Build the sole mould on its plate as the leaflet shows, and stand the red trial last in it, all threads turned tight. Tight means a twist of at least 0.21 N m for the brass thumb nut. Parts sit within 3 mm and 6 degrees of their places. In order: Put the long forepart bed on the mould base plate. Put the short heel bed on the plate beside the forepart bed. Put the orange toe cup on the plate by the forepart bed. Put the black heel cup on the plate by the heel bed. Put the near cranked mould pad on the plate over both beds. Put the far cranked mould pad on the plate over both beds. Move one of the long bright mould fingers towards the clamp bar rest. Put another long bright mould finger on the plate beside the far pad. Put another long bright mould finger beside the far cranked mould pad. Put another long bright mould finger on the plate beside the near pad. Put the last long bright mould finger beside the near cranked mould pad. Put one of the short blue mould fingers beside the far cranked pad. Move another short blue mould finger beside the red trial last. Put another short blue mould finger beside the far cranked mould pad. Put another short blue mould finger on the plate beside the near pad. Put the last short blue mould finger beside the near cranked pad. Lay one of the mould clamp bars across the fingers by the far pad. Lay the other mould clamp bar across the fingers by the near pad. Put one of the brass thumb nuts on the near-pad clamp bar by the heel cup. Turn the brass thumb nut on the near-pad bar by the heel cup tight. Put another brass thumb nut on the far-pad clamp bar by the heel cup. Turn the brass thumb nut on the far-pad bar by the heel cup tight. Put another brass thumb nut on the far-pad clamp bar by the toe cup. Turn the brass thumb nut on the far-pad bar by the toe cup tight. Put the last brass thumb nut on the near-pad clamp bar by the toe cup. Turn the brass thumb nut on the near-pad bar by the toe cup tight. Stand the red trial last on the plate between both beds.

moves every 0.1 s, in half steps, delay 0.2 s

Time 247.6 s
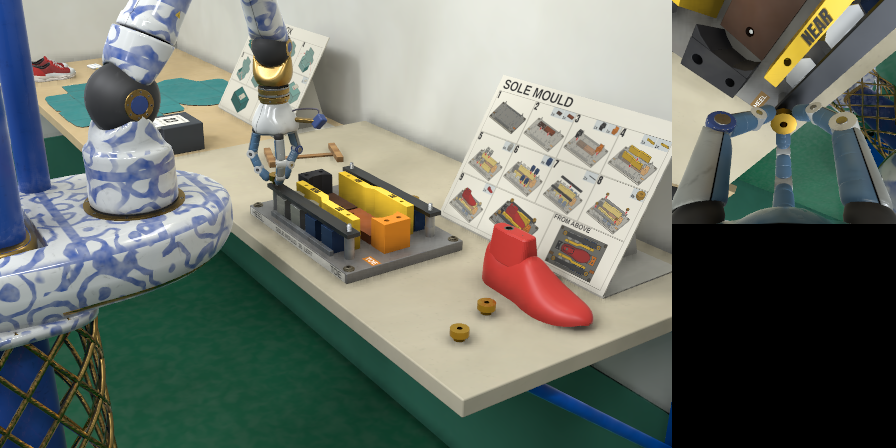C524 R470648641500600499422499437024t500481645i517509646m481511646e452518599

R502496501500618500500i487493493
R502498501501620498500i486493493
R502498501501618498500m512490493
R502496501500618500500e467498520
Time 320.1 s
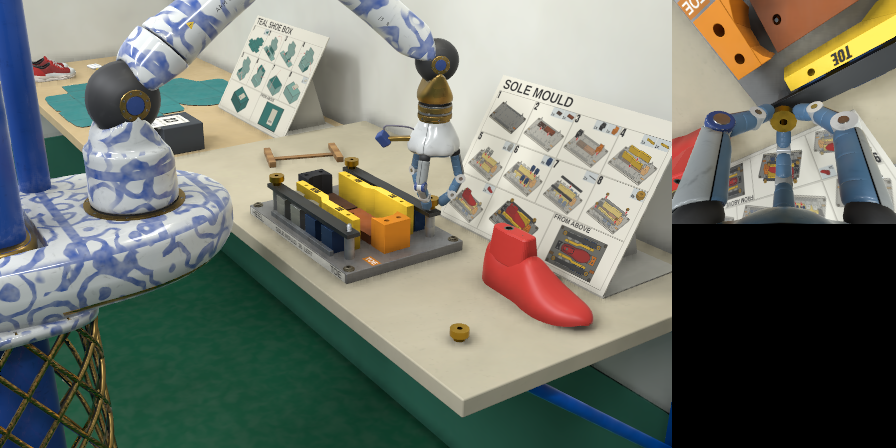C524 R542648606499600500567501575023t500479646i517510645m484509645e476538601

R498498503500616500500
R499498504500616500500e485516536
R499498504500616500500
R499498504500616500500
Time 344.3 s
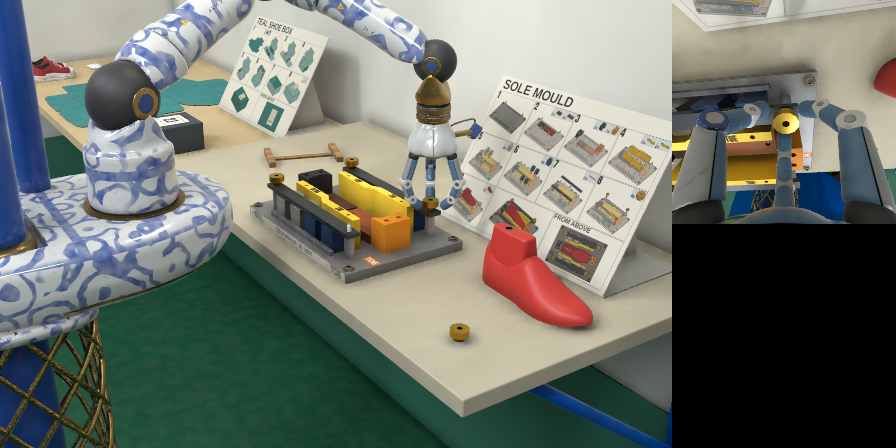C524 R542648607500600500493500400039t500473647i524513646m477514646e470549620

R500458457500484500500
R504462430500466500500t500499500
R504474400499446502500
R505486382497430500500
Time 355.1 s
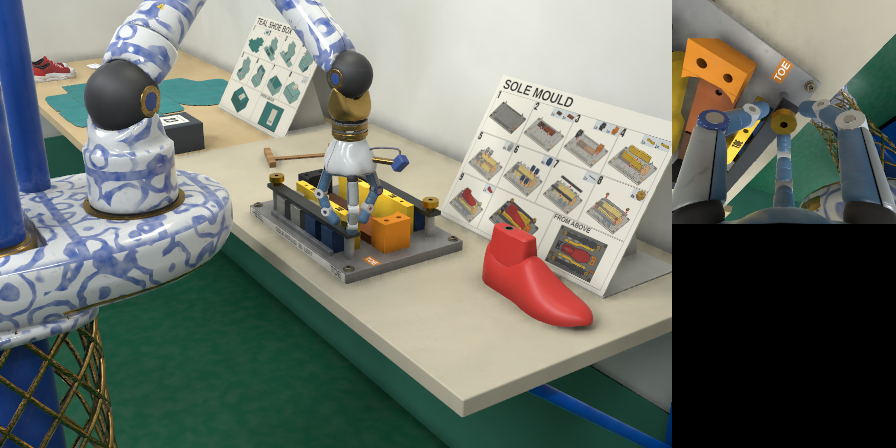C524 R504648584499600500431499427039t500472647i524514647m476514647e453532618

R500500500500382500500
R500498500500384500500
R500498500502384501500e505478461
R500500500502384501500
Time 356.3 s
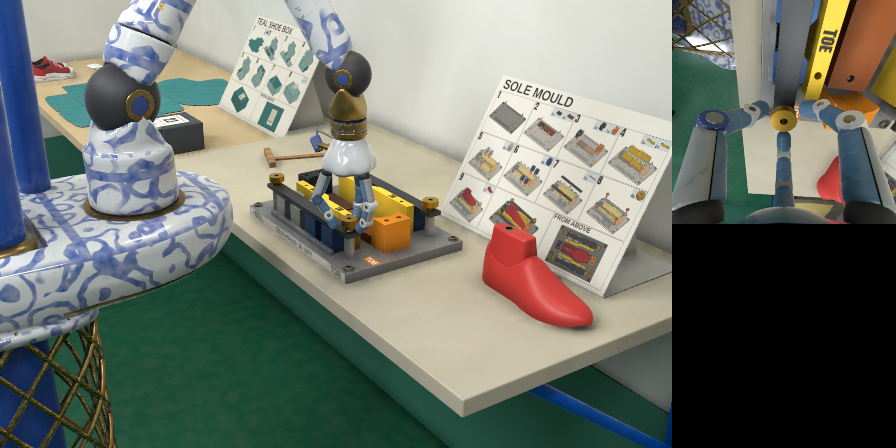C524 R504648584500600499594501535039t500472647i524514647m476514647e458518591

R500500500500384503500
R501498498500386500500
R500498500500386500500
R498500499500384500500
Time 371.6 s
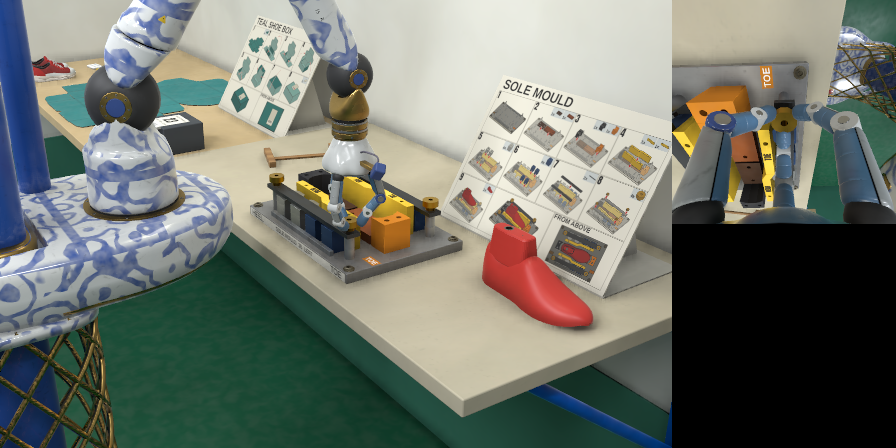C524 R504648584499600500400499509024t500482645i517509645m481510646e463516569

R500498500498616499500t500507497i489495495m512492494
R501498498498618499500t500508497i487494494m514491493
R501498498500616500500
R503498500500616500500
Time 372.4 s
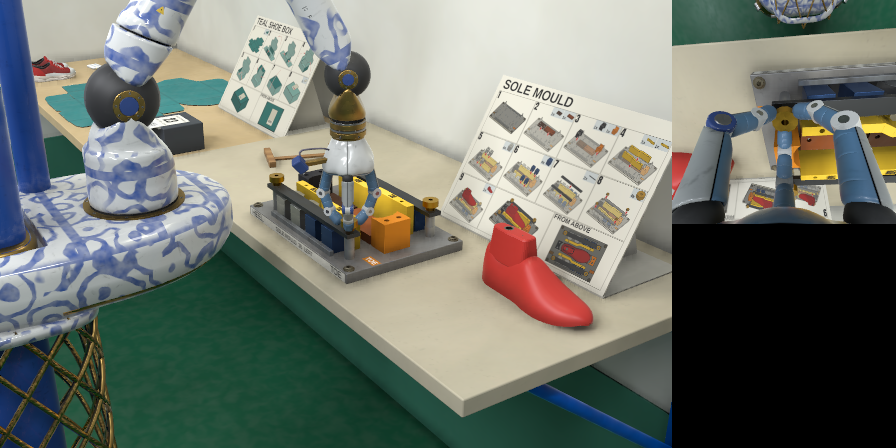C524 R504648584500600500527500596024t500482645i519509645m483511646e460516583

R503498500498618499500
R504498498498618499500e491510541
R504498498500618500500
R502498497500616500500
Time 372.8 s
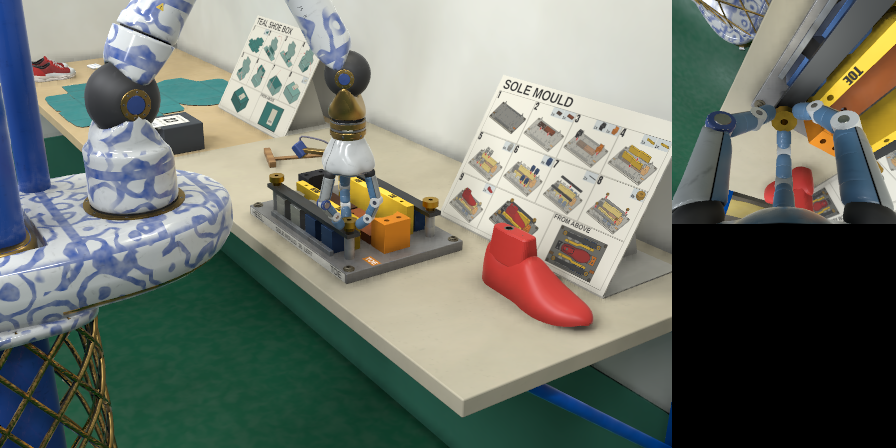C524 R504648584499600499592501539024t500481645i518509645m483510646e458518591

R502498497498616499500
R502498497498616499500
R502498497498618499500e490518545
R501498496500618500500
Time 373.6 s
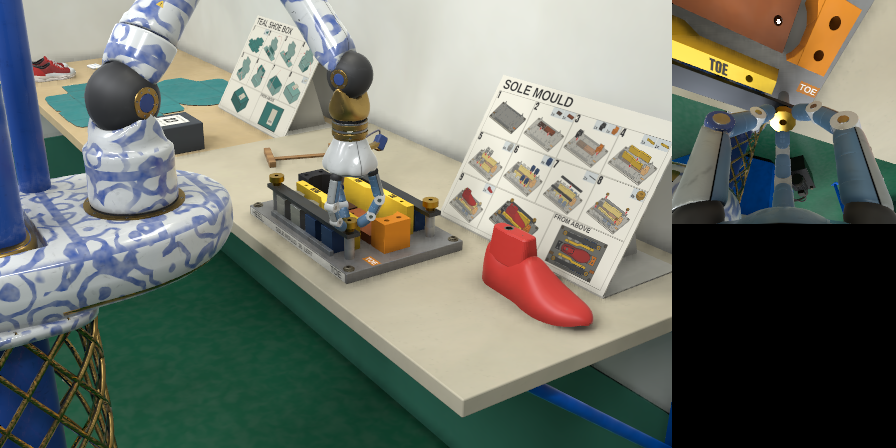C524 R504648584499600500518500402024t500480645i517509645m481508646e455525608

R501498498500616500500
R498498499498616499500
R498498499498616499500e490534543
R500498500500590500500t500505499i494498498m507496497
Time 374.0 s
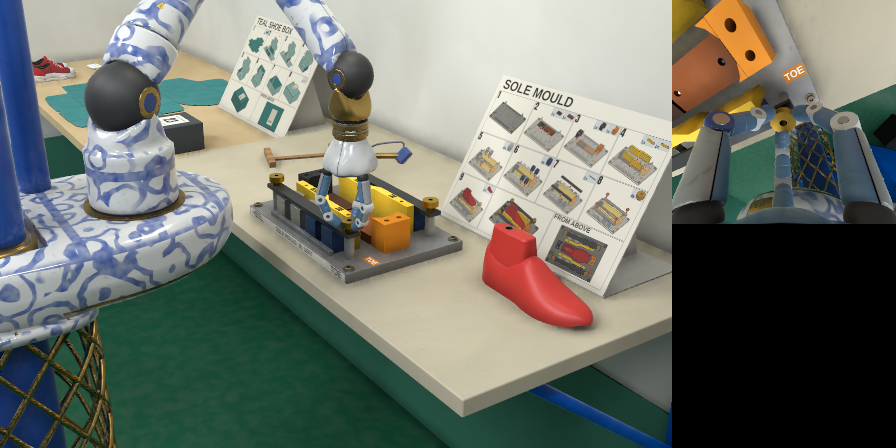C524 R504648584499600500434499425024t500481645i516510645m481509646e453531617

R500498500500544500500t500499500i499500500m500499500
Ri501500500m499500500
Rt500498500m499500500
Rt500498500i501501500m498500500
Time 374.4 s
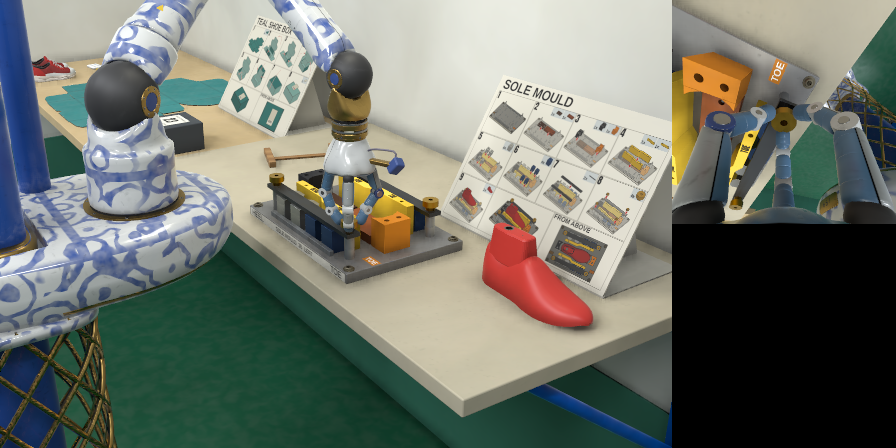C524 R504648583499600500409499458027t500480645i518510645m479510646e453535621

Rt500497500i501501500m498501500
R500500500i502501499
Ri501501499
Rt500498500i502501500m499501499
Rt500498501i503502501m499502500
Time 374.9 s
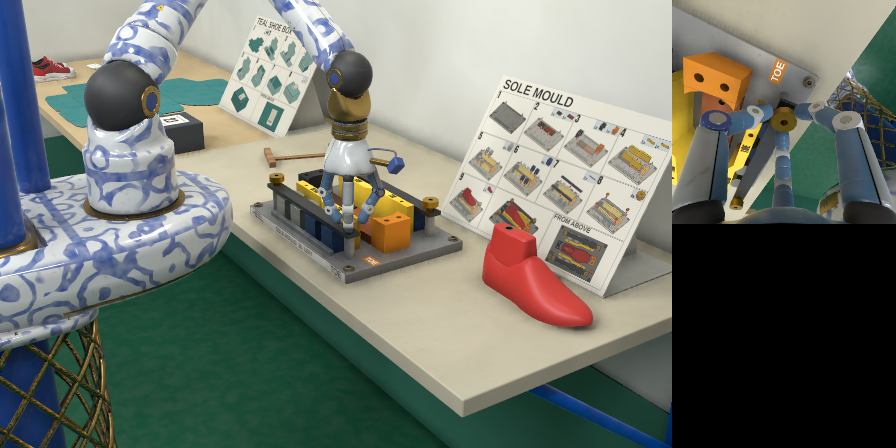C524 R504648584499600500410499457032t500476645i520512644m477511647e453535621

R500500500500474500500t500497501i503502502
R500500500500428500500
R501498498500398500500t500498501i502501501m499501500
R500498500500388500500
R500498500500386500500m500501500e507474465
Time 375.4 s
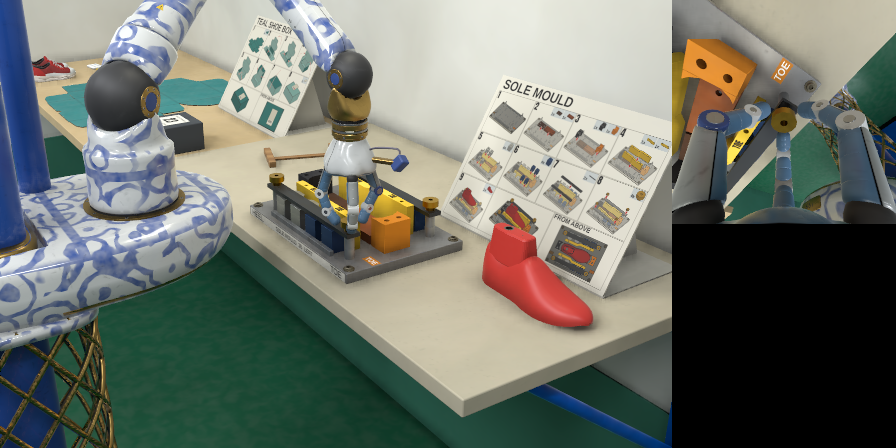C524 R504648584499600500430499428037t500474646i523514646m477513646e454531617

R500498500500386500500
R500500500502386501500
R498500499502388501500
R500498500500388500500
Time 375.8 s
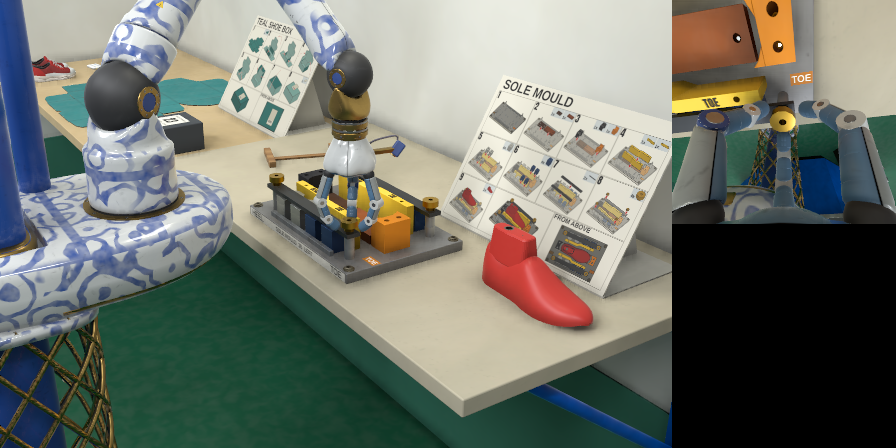C524 R504648584499600499510499401039t500473647i524514646m476514646e455525608

R500498500500386500500
R500498500500386500500e507486465
R500498500502388501500
R498500499502388501500
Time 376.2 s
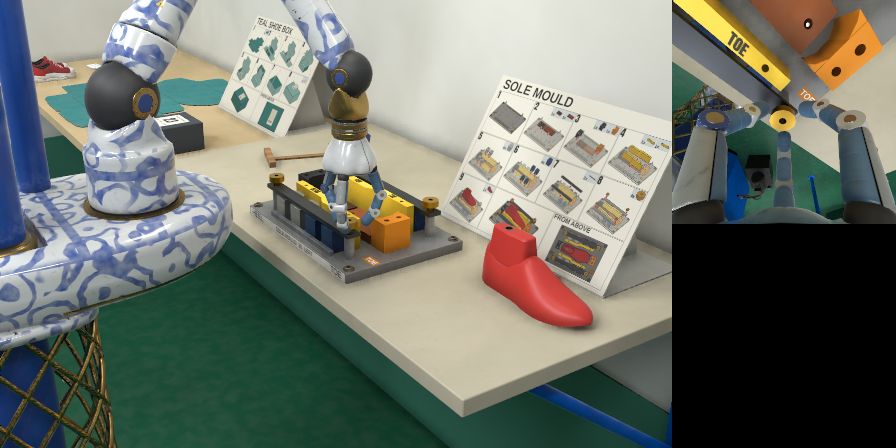C524 R504648584499600499583500444039t500473647i524514646m476514646e457521599

R500500497500388500500
R501498498500388500500
R500498500500386500500
R500500500502386501500
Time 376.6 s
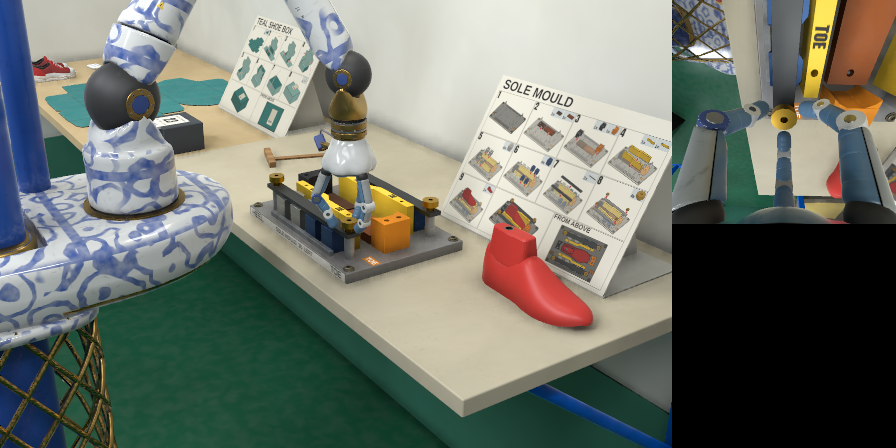C524 R504648583500600499596500526039t500473647i524514646m476514646e458518591

R500500500502388501500
R502498501500388500500e504496475
R500498500500388500500
R497500500500388500500
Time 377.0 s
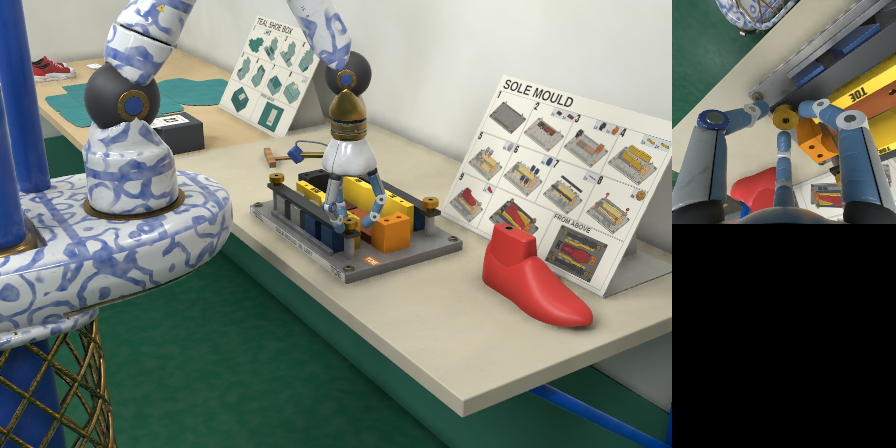C524 R504648583500600500542500591039t500473647i524514646m476514646e460516583

R498500499500388500500
R500500500500386500500
R502500501502386501500
R501498498502388501500
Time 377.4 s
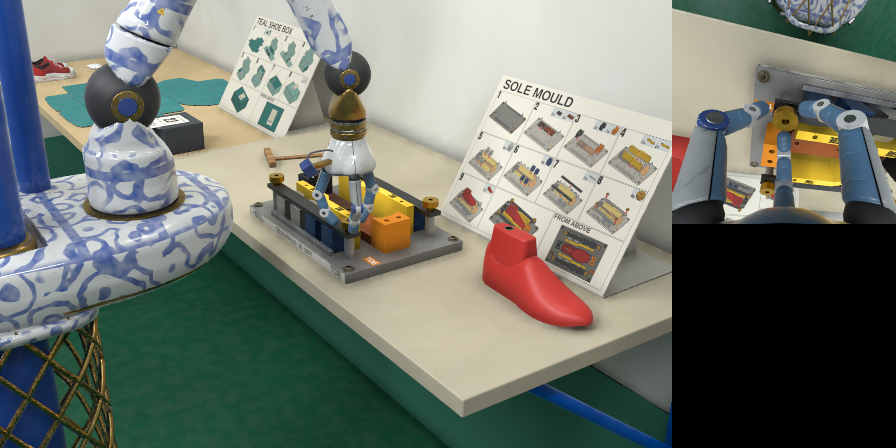C524 R504648584500600500458500591039t500473647i524514646m476514646e461516577

R500498497500388500500
R498502499500414500500e505502484
R499506502500460500500
hold
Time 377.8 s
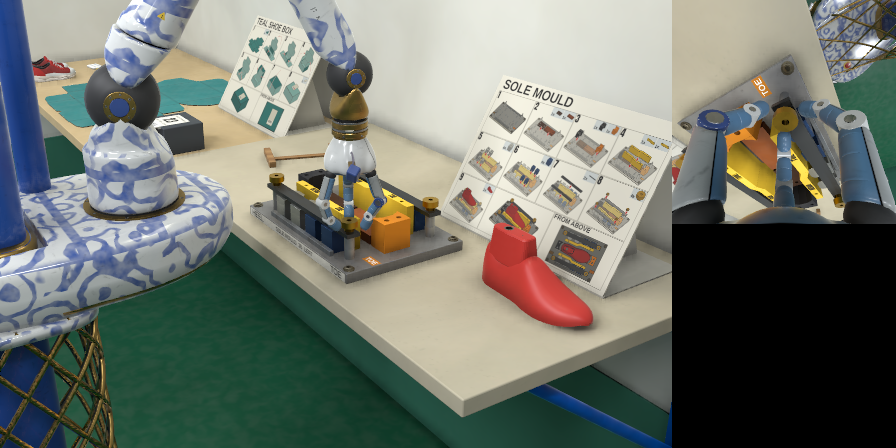C524 R504647583499600500404499529039t500473647i524514646m476514646e463516571

R500502500
hold
hold
hold
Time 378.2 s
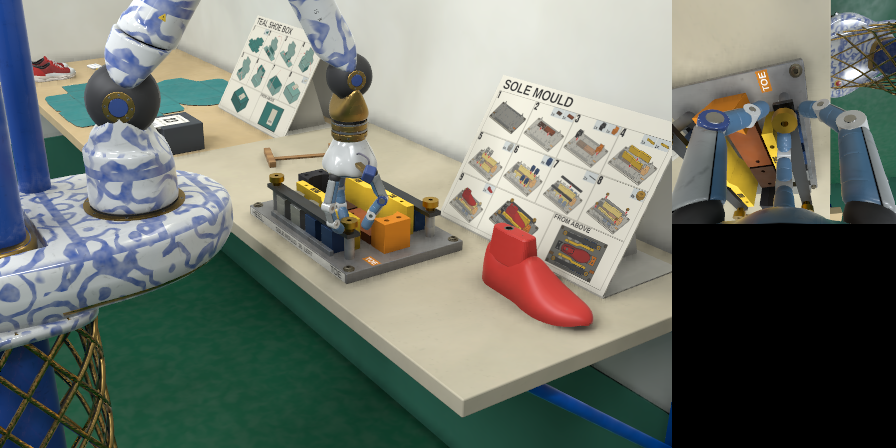C524 R504648584499600500402499519039t500473647i524514646m476514646e463517571

Rt500506500i495497500m504497500
Rt500511500i491494500m509495500
Rt500512500i490494500m510494500
Rt500502499i497498499m503499499
Rt500505496i491495495m510494494
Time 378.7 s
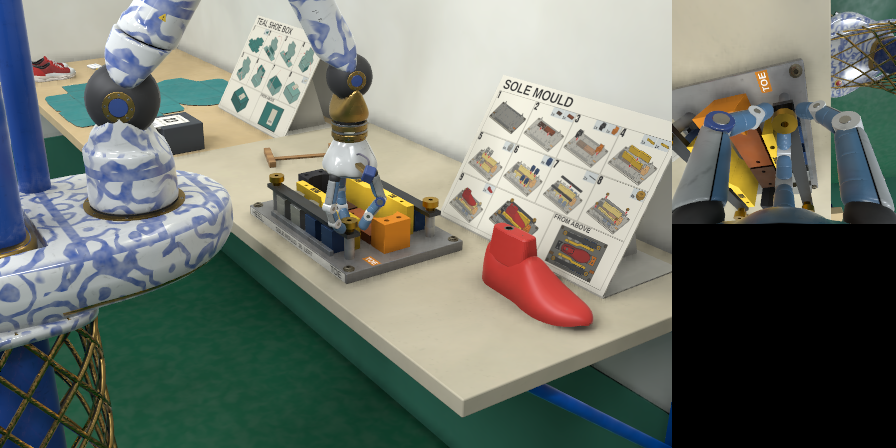C524 R504648584499600500402499519025t500481647i518510647m481511647e463517571

Rt500512492i483491489m518490488
R500500500500526500500
R500498500500570500500m517490491
R500498500500600500500t500511495i484493491
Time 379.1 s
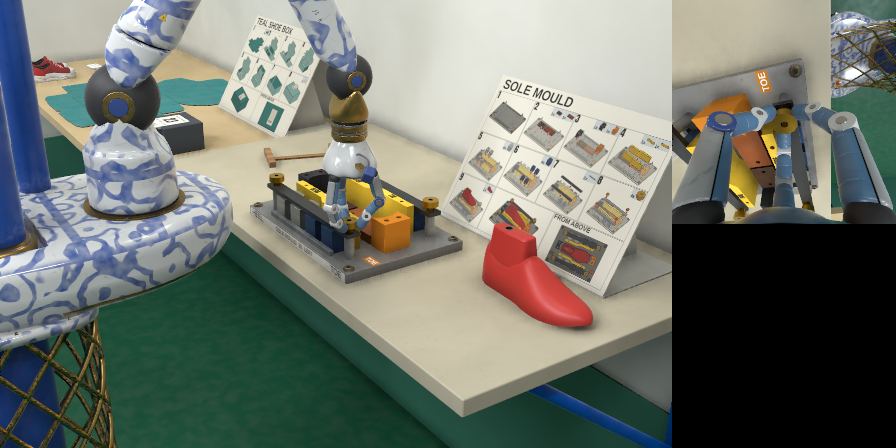C524 R504649584499600500404499527022t500482645i517508645m482511646e463517571

R500498500500610500500t500513494i481492489m518488489
R500498500498612499500t500515492i479491487m521486487
R502498501498610499500t500517491i476490485m523485485
R503498500500610500500e492502537
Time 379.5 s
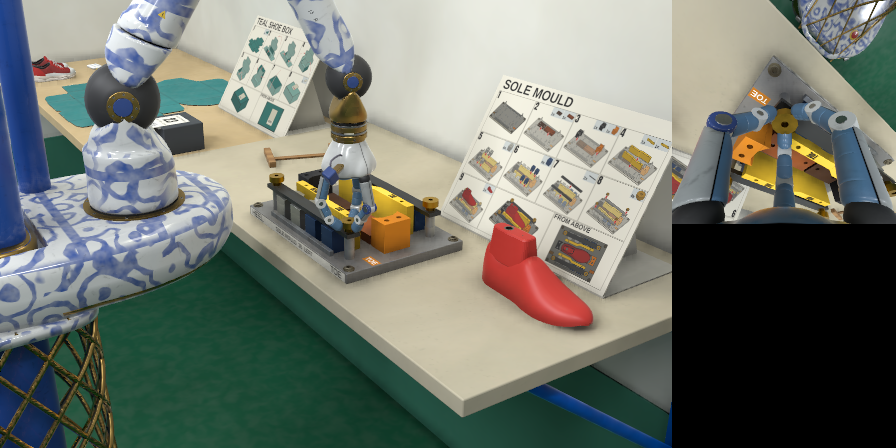C524 R504649584500600500454500589022t500482645i517508645m483511645e462517577

R503498500500612500500
R504498501498612499500m522484485
R504498501498610499500
R504498501500604500500i475492485
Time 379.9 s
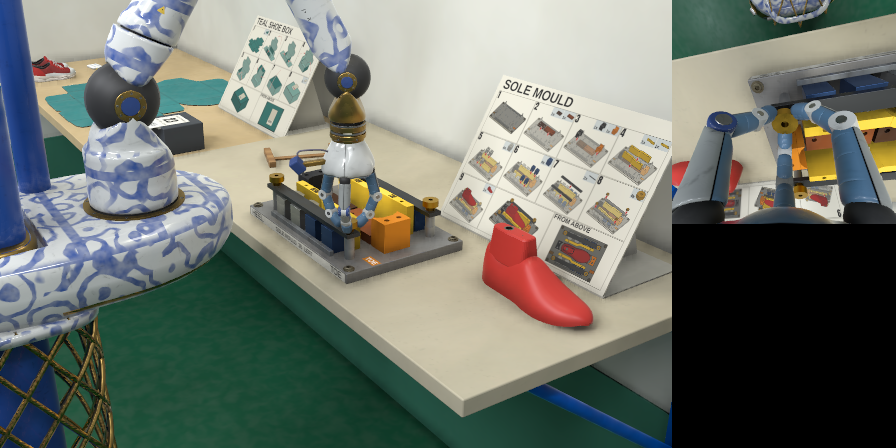C524 R504649584500600499536501593022t500482645i517507645m483511645e460517585

R504498498500590500500
R504498498498580499500
R504498498498576499500
R505498496500576500500
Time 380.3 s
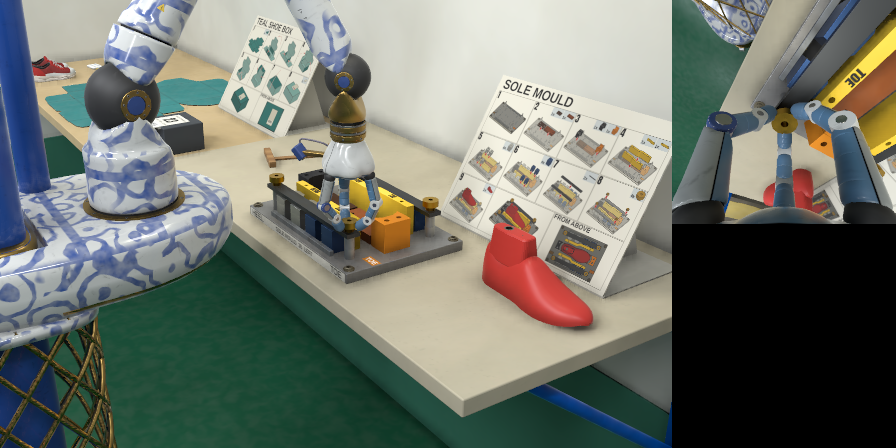C524 R504649584499600499588501547022t500482645i517507645m483511645e459518591

R505498496500578500500e494508528
R505498496498578499500i474493485m521484485
R504498498498578499500
R502498497498576499500i474495486m520483486
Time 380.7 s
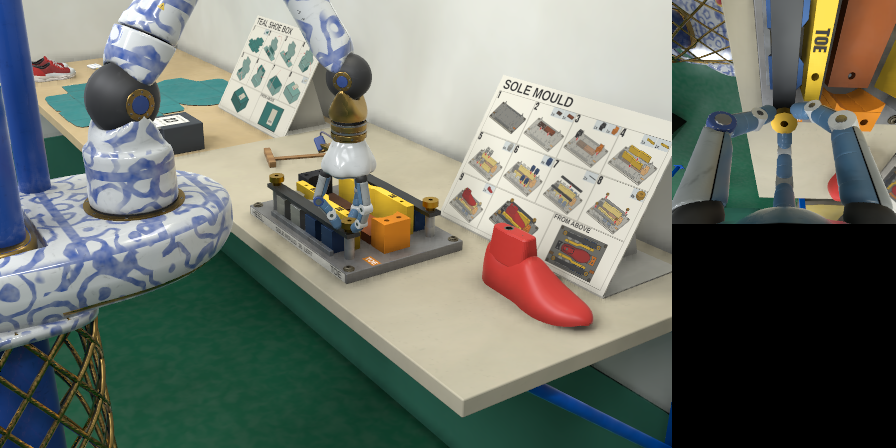C524 R504649584499600499599501489022t500482645i517506645m483511645e458520596

R502498497498578499500
R504498495500578500500i473497485
R504498495500578500500i472499486m518480486e494512531
R502496497498562499500i471501486m517478486
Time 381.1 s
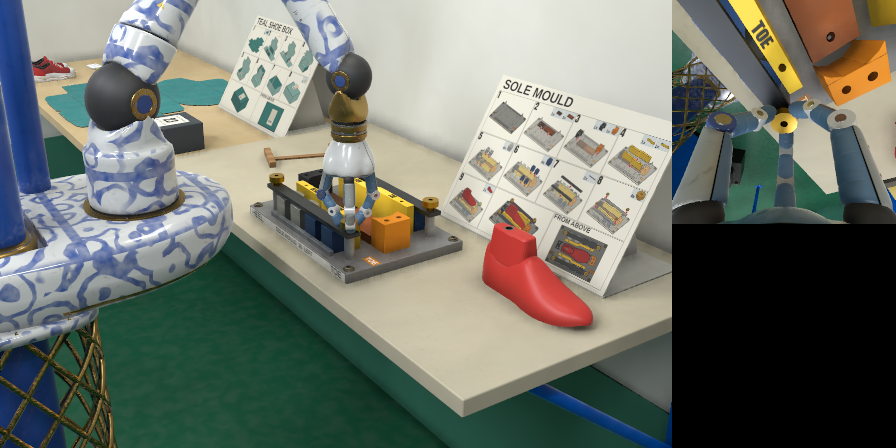C524 R504649584498600499577501437022t500482645i519503645m485513645e457522602

R502496497498530499500i471503486m516475485
Ri471505486m515473485
hold
Rt501518491i470506487m514472485
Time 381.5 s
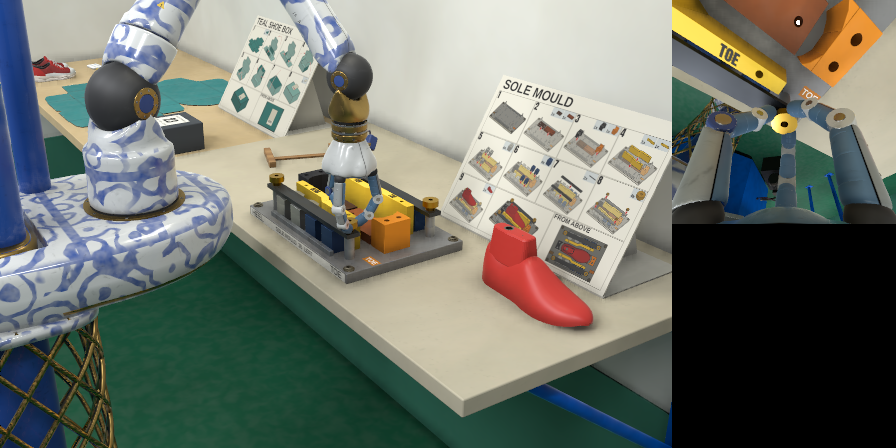C524 R504649584498600499557500418022t500482645i518502644m486515645e456524605

Rt500509496i485499494m508485494
Rt500500499i500499500m501500500
Rt500499500i501501500m500501500
Rt500499500i501502500m498501500
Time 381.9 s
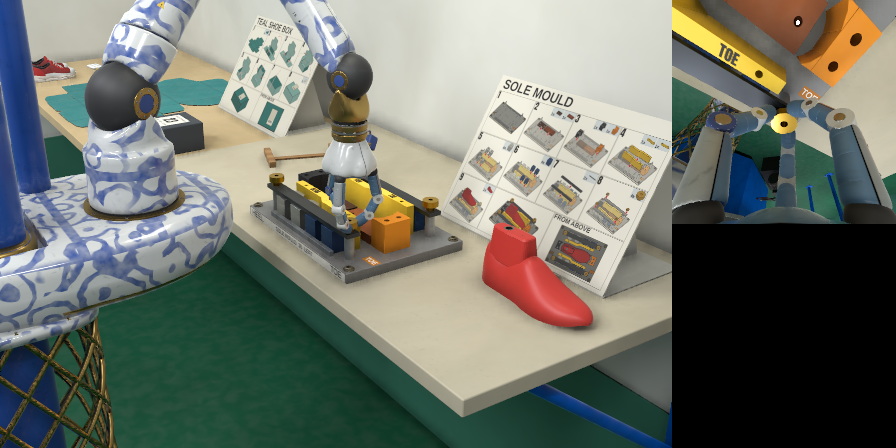C524 R504649584499600499557500418024t500480646i519501645m486515645e456524605

Rt500500499i501503500m498501500
Rt500499499i501503500m497501500
Rt500498499i502503500m497502500
hold
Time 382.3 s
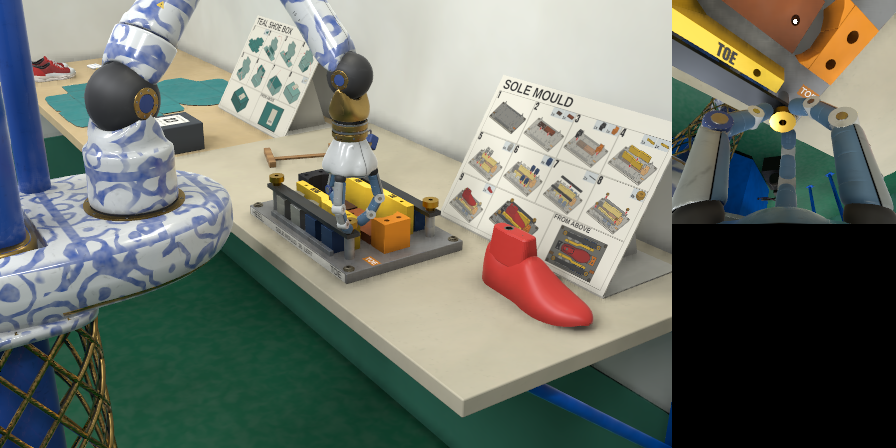C524 R504648584499600499556500417029t500477646i522503645m484516646e456524605

hold
Ri501500500
Rt500499501i501504501m498498501
Rt500498501i501506501m496497501
Rt500498501i501507501m496497501
Rt500498501m497498500
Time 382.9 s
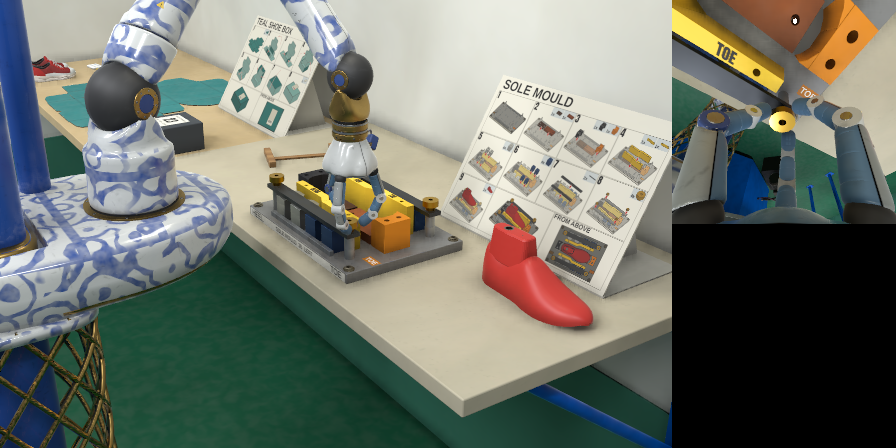C524 R504648584499600499556500417035t500475646i523508646m480516646e456524605

Ri500503500m498499500
R501488498i500502500
R504470498i500501501m499500500
R512458494500490500500i500501501
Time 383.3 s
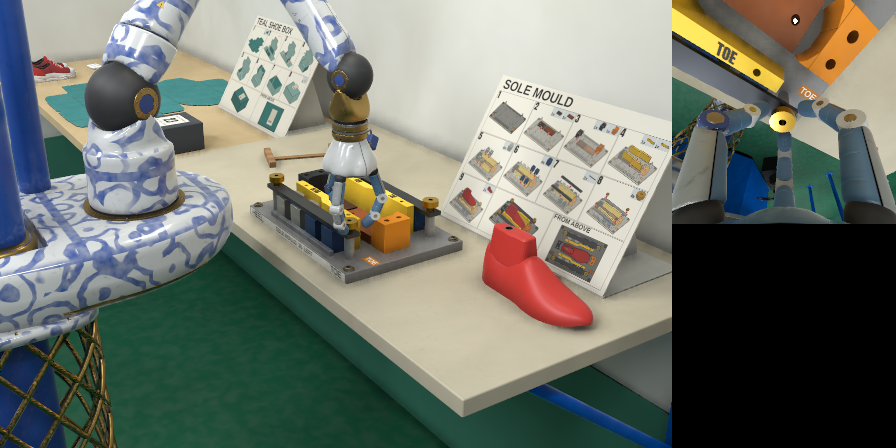C524 R504647584499600499557500418038t500473647i524513646m477514646e455523605

R522454492500472500500
R534456488502454501500t500496500i503502500m496502500
R545462484502436501500
R553470480500426500500m497501500
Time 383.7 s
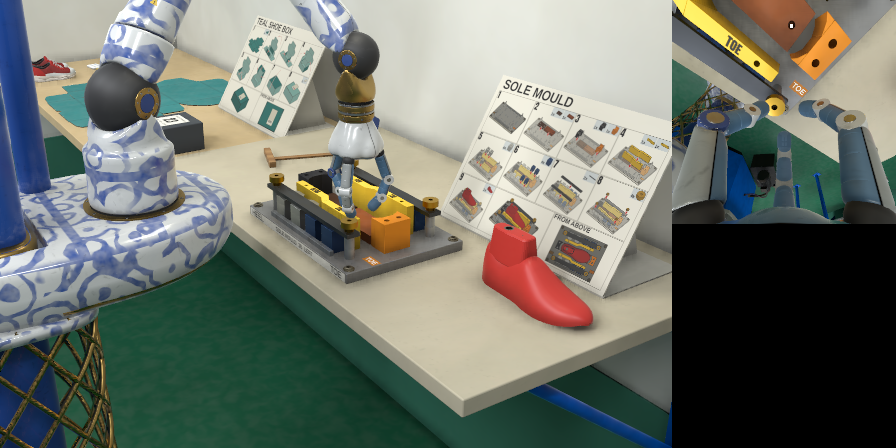C524 R509638582499600499572500430040t500472647i524514647m476514646e453520601

R559476480500422500500
R560482478500420500500e536510477
R563486478501418498500e540514478
R561490479501420498500
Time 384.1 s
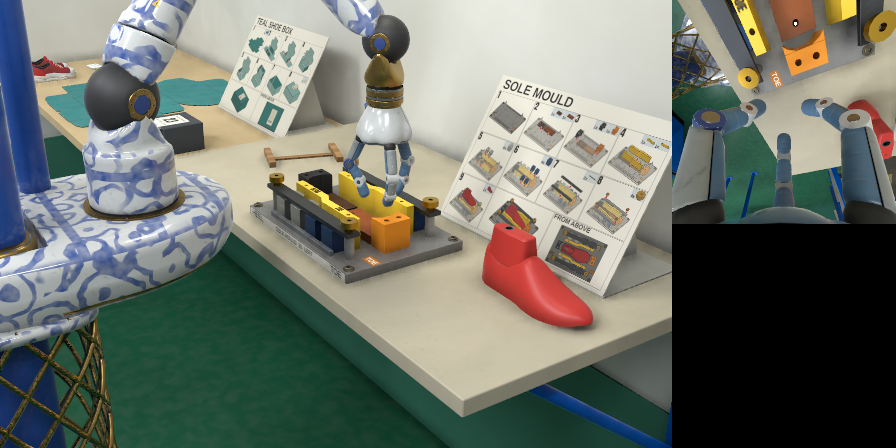C524 R522632577499600499598501483046t500469647i527515647m473515646e460520594

R560494478501424498500
R553496480500432500500
R545498484500444500500
R534498488501458498500
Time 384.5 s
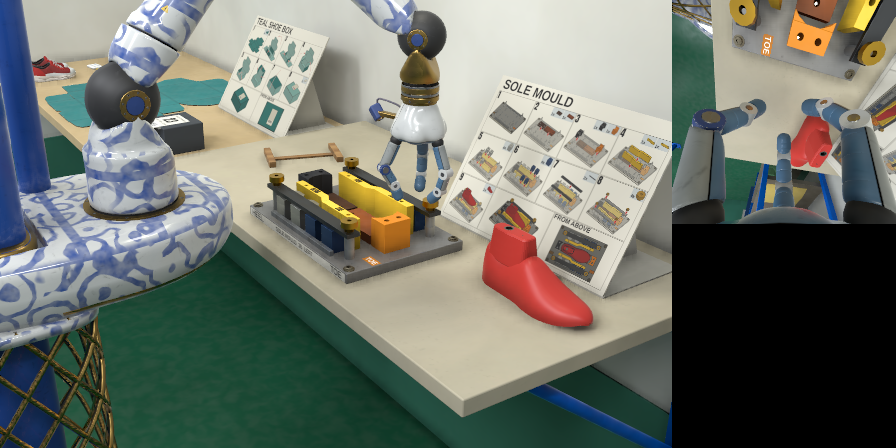C524 R535631573499600499592502540046t500469647i527515647m473515646e469524589

R527498491501466498500
R526500490501466498500
R531500489501458498500
R542500485500446500500
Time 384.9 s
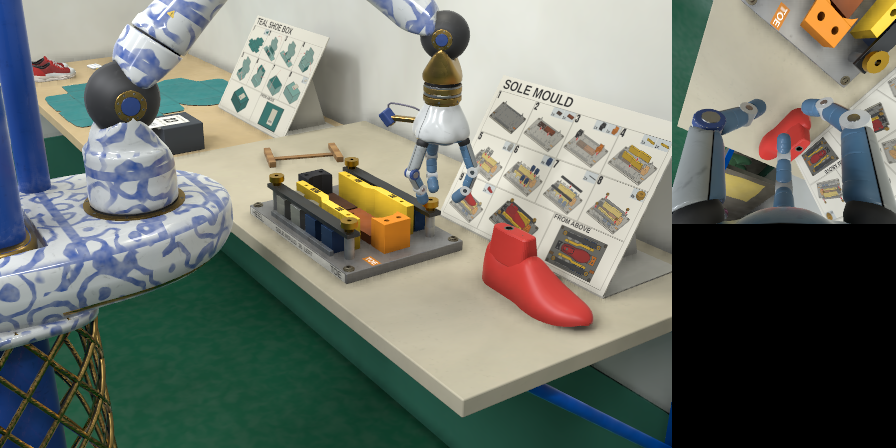C524 R542631570499600500576501565046t500469647i527515647m473515646e473527585

R555502482500432500500
R563502478501424498500
R564502476501420498500
R563504478500420497500e538542471
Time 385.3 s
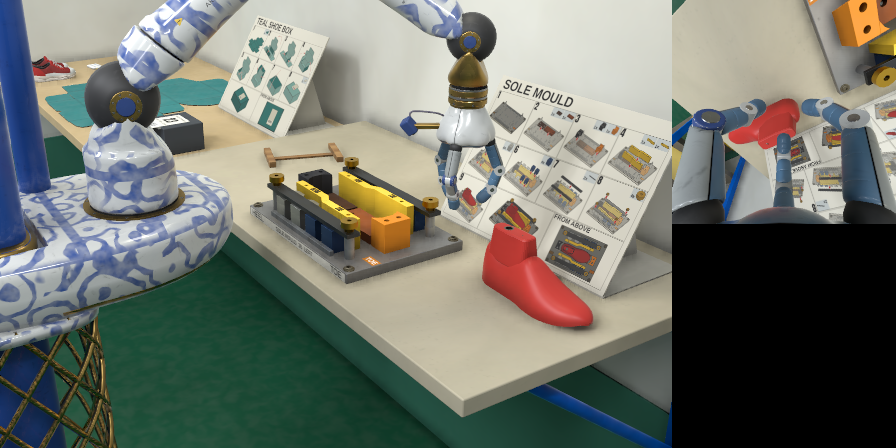C524 R553631566498600500535501594046t500469647i527515647m473515646e481533578

R563506478500418497500e540548471
R559508480501422498500e537552468
R556510480501428498500
R545514484501446498500
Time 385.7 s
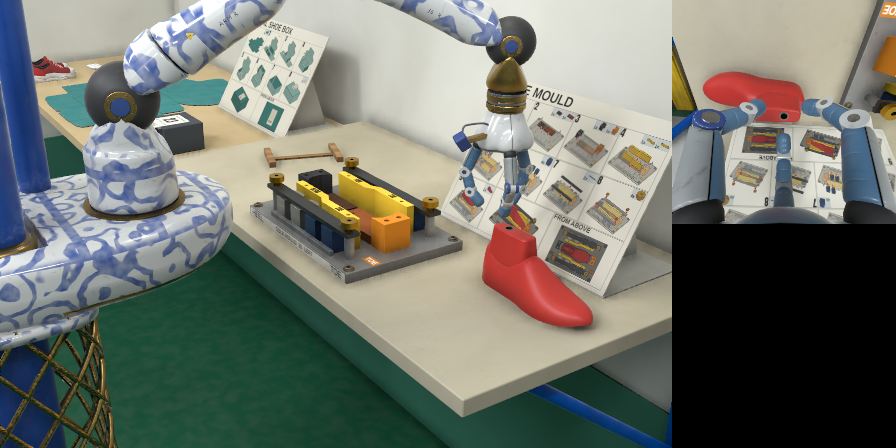C524 R567632561499600500475500597046t500469647i527515647m473515646e491544571

R533520490501466498500
R520518493500482497500
hold
hold
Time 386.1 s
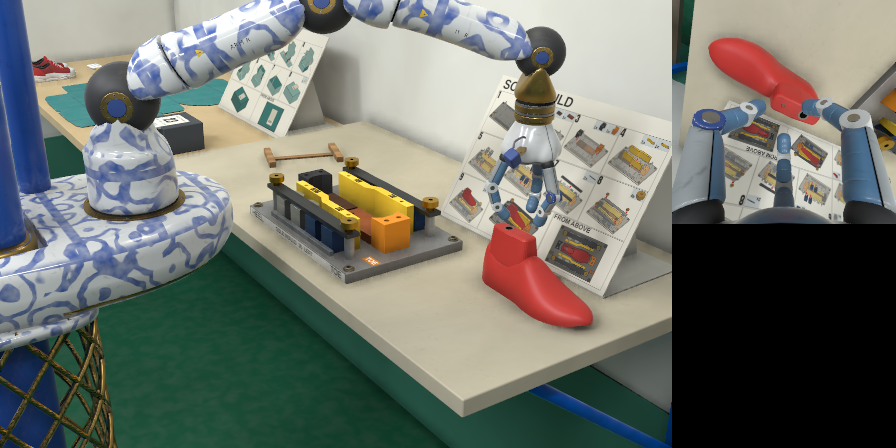C524 R574636559499600500448500585046t500469647i527515647m473515646e496554567

hold
R500518500501500498500
R499534502
R499542502
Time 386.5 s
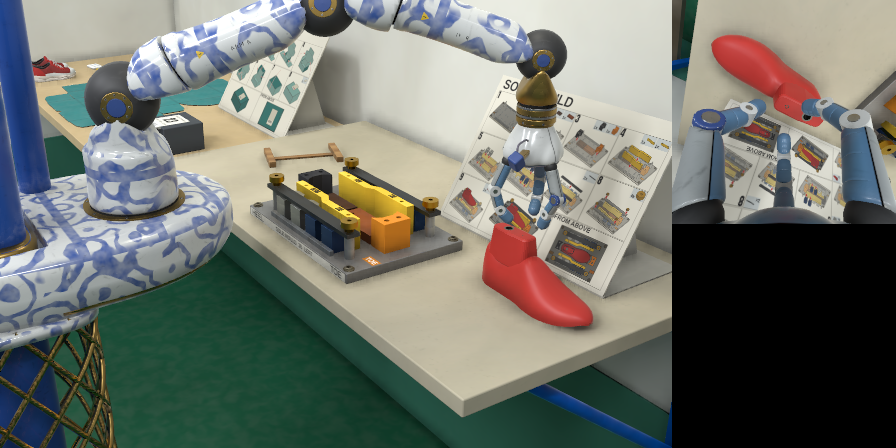C524 R575637559500600500447500585046t500469647i527515647m473515646e496554567

R499540502t500503500i497499500m502499500
R499532502t500509500i492496500m507496500
R497522500t500512500i489494500m510494500
R500510500t500513500i489494500m510494500
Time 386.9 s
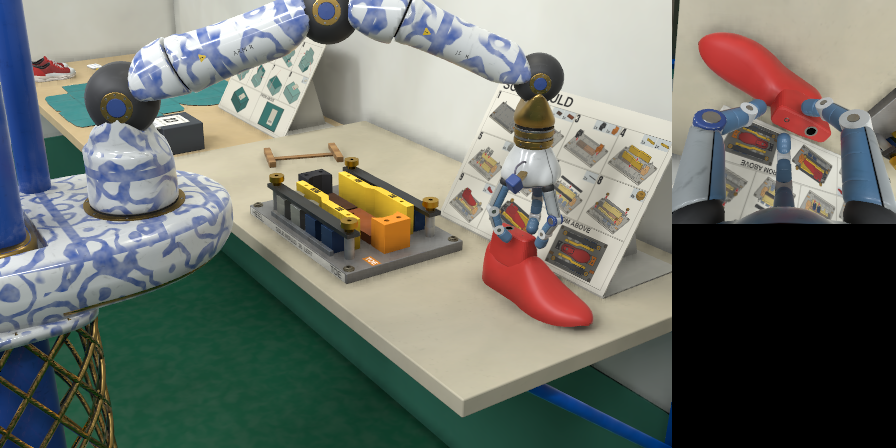C524 R574646559500600500447500585041t500472647i525514647m475514646e497557567

Rt500512500i489494500m511494500
Rt500504498i492496496m506497497
Rt500512492i481489488m518491489
R499498502t500520487i471484479m527485480
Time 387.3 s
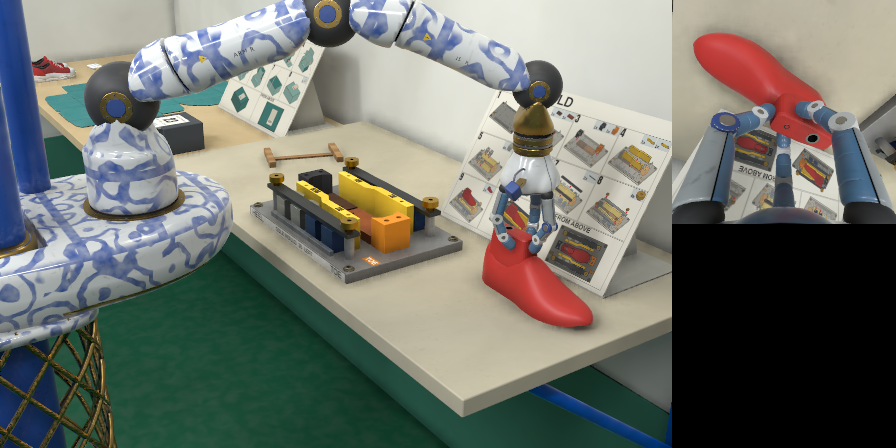C524 R574647559500600500447500585027t500481648i520511649m480511649e498558567

R499480502t500522487i470484479m529485480
R498456503t500521488i471485480m528487481
R490434510m528488483
R480418520t500520489
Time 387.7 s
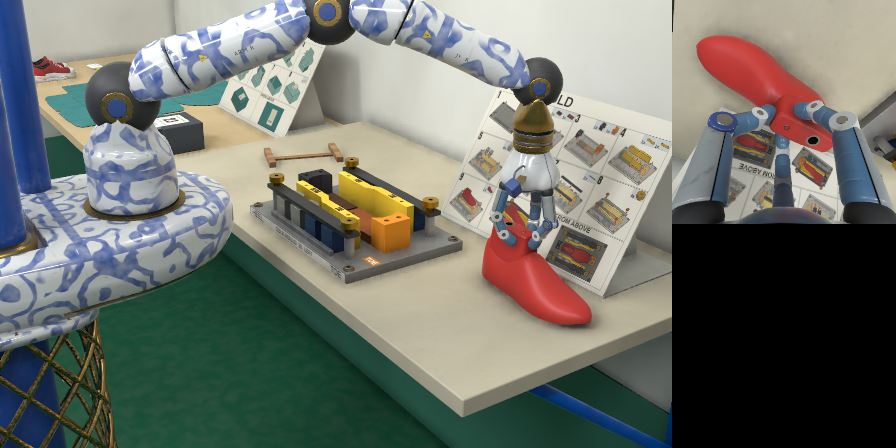C524 R574643559500600500447500585024t500482646i519510647m481508646e497556567

R459412537
R443416554
R430430567
R421446576
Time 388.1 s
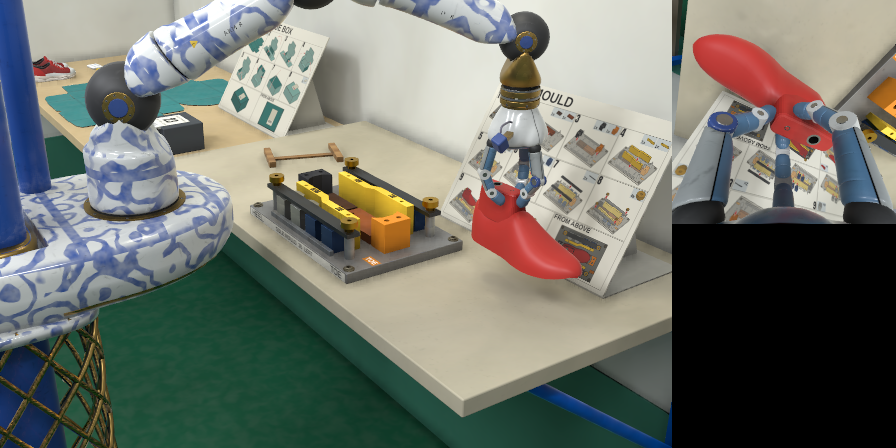C524 R566626567501600500447500585024t500482646i519509646m481509646e488540571

R416462582e431434540
R415474581i470487480m528489482e433444537
R424484573e444458527
R434490563e453468522
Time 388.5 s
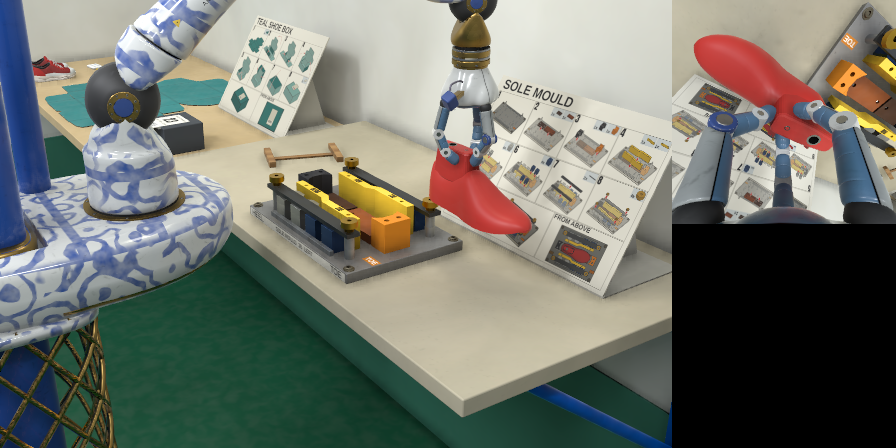C524 R549618584501600500447501585024t500482646i519509646m481509646e472524579

R449494549
R459496539502502501500
R456498544
R444498553t500519489m529490482
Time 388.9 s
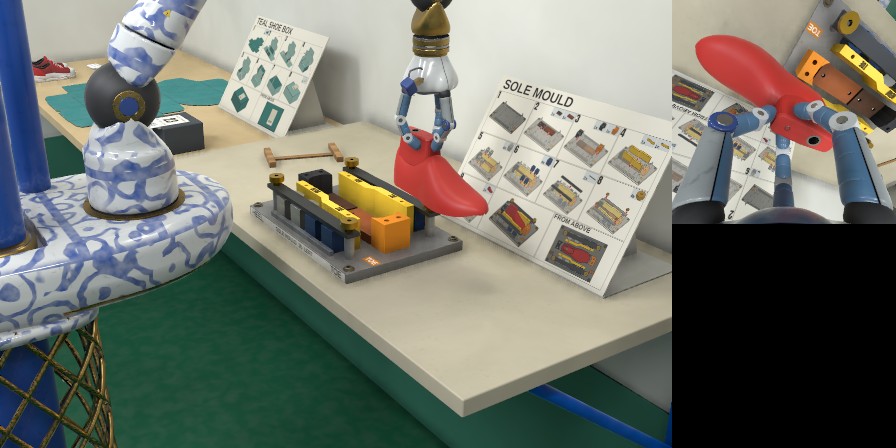C524 R537617596501600500448500585024t500482645i518510646m481509646e464519583

R429500569
R420502577
R415504584
R412508584
